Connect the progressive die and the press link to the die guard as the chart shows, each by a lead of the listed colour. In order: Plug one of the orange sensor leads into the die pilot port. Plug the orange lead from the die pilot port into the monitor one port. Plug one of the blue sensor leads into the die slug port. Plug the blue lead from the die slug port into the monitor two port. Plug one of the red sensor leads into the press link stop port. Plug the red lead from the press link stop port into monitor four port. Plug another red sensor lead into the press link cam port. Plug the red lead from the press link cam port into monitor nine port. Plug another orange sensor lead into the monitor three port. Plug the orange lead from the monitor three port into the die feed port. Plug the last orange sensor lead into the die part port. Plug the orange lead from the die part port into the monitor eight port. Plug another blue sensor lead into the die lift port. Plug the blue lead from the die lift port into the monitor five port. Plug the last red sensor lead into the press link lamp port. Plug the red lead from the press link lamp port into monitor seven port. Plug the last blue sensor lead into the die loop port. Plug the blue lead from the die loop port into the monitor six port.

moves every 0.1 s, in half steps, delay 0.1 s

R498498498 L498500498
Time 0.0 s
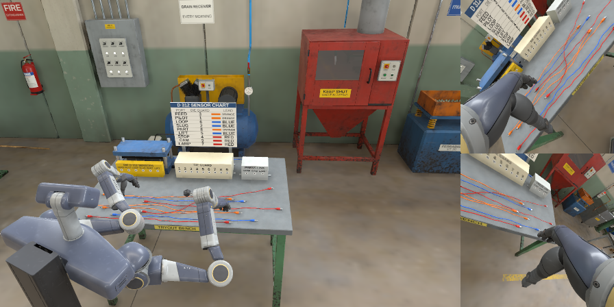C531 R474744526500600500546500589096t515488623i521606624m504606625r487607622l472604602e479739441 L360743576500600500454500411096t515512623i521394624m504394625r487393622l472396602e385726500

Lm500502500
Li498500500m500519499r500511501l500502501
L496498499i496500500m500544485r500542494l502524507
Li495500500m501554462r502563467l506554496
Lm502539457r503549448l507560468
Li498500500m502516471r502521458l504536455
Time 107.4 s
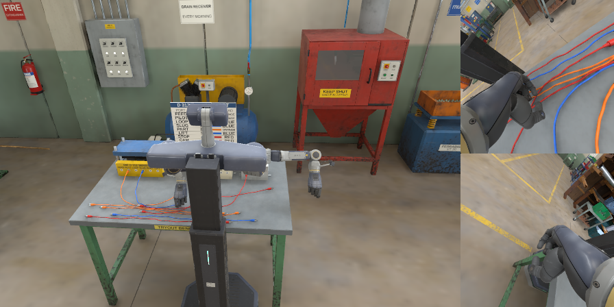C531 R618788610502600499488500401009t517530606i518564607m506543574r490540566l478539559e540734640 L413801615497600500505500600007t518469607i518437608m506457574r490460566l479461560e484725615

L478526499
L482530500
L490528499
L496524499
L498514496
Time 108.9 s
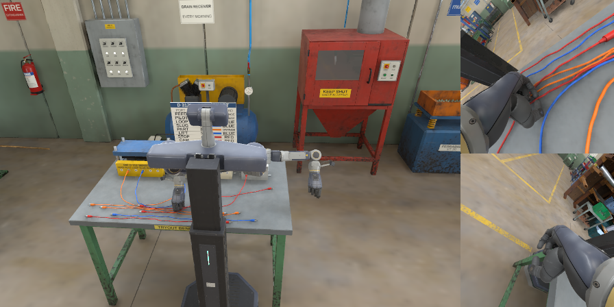C531 R618788610502600500488500401009t517530606i518564607m506543574r490540566l478539559e540734640 L409808614497600500505501600000t517465606i519444607m506457574r490460566l479461560e481731617

Lt502482490i503515491m500500497r500500497l501500497
Lt502483490i503515491m500500497r500500497
Li503515491m500500497r500500497l501499497
Lm500500497r500500497
Lt502485490m500500497r500500497l500500498
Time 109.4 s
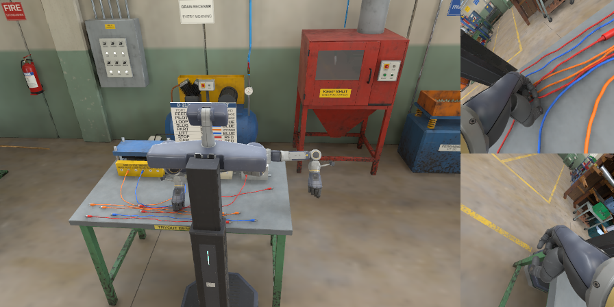C531 R618788610502600500488500401009t517530606i518564607m506543574r490540566l478539559e540734640 L409808614497600500505500600000t518459604i519447605m507457570r490460562l479460556e481731617

Li503515491m500500497r500500497l500500498
L500500502m500500497l500500498
L500488502m500500497r500499497l500499498
L498482500t502484490i503516491m500500497l500499498
L498480498i503516490m500499498
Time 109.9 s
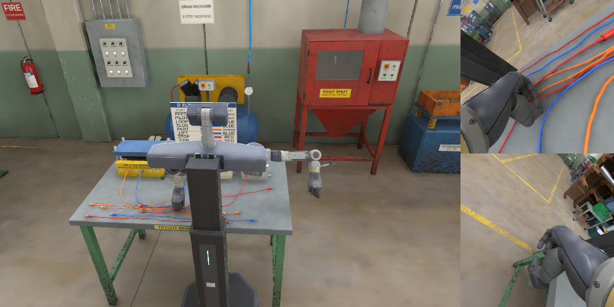C531 R618788610502600499488500401009t517530606i518564607m506543574r490540566l478539559e540734640 L409807615497600500506500600000t518459605i519447606m507456565r490459558l479459552e482730617

L498482498t502483489r499499499l500499499
L498490498i503517489m500499499
L498496498r500499499
Lt502482488r500498499
L498498498
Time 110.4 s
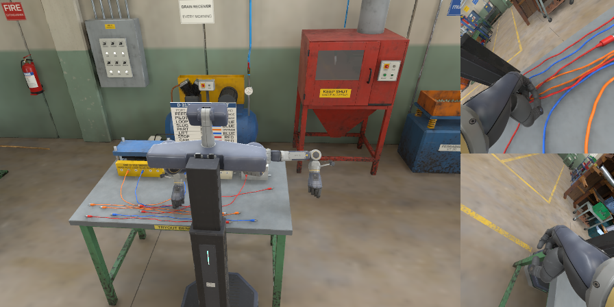C531 R618788610502600500488500401009t517530606i518564607m506543574r490540566l478539559e540734640 L409804615497600501506500600000t518460606i520448607m507455563r490458556l478458551e482728617

Li503517488
hold
hold
L510500499
L522500501
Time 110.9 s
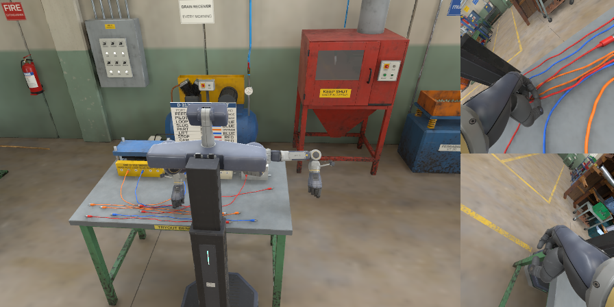C531 R618788610502600499488500401009t517530606i518564607m506543574r490540566l478539559e540734640 L410803615497600501506500600000t518460606i520448607m507455563r490457556l478458551e483728616

L537500503
L549500504e520472469
L557500503e520466467
L557500505
L555500505
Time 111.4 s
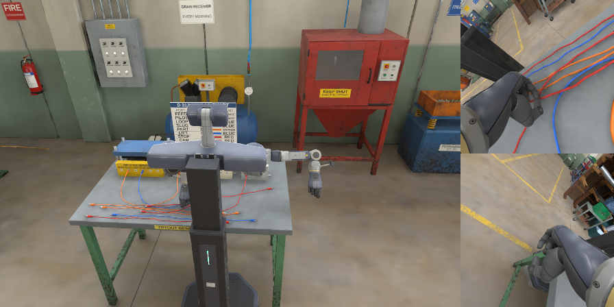C531 R618788610502600499488500401009t517530606i518564607m506543574r490540566l478539559e540735640 L424803616497600501506499600000t518460606i520448607m507455563r490457556l478458551e488720607

L555500503500500498500
L557500503
L557500505
L557500505
L555500505e505478479
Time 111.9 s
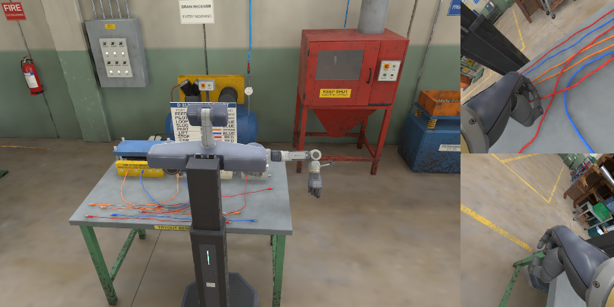C531 R618788610502600499488500401009t517530606i518564607m506543574r490540566l478539559e540735640 L440803618497600500506500600000t518460606i520448607m507455563r490457556l478458551e491714598

L555500505e504478483
L555500505e504482481
L555500503e502486484
L555502503e502490484
L551506504e501496490
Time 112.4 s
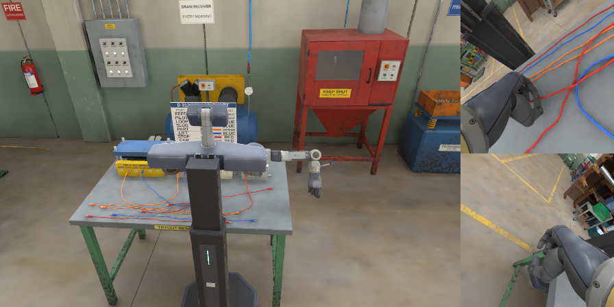C531 R618788610502600499488500401009t517530606i518564607m506543574r490540566l478539559e540735640 L456804620497600500506500600000t518460606i520448607m507455563r490457556l478458551e492710592

L541512503t502481487e500500498
L522520501
L504522499
L498512498
hold
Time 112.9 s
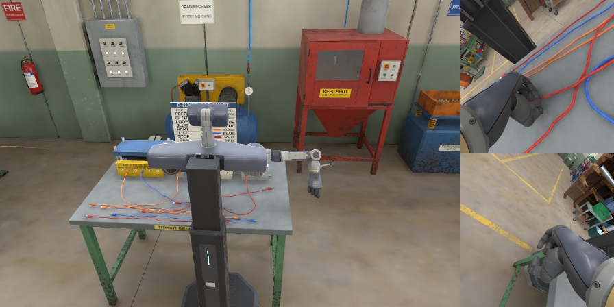C531 R618788610502600499488500401009t517530606i518564607m506543574r490540566l478539559e540735640 L462808620498600500506500600000t518460606i520448607m507455563r490457556l478458551e492711592

L498500498
hold
hold
hold
hold
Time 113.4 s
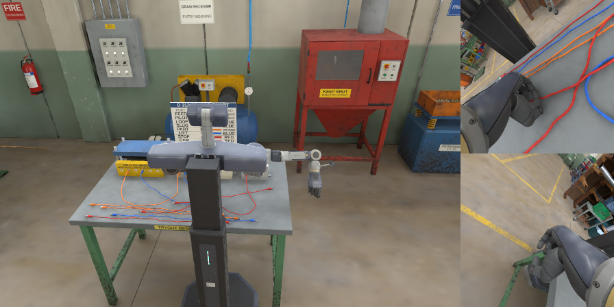C531 R618788610502600499488500401009t517530606i518564607m506543574r490540566l478539559e540735640 L462808620498600500506500600000t518460606i520448607m507455563r490457556l478458551e492711592

hold
hold
hold
hold
hold
